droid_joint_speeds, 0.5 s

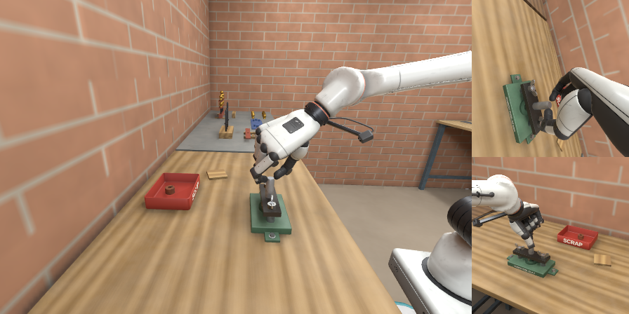R joints 5 -12 115 11 43 -79, 593 -8 957, 29 -31 -91, 74 67 2, 13, tips 25 41 155, 26 88 157, 9 64 90, -14 60 80, -31 59 73. Torso joints 305. Base. Camera 592 552 1223, 15 -93 -35, -99 -16 2

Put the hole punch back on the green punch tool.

[0.34, 0.01, -0.14, 0.57, 0.55, -0.67, 0.64, -0.001, -0.035, 0.038, -0.006, 0.037, 0.041, 0.000, -0.001, 0.023, 0.000, -0.001, 0.017, 0.003, -0.005, 0.019, 0.000, 0.000, 0.000, 0.000]
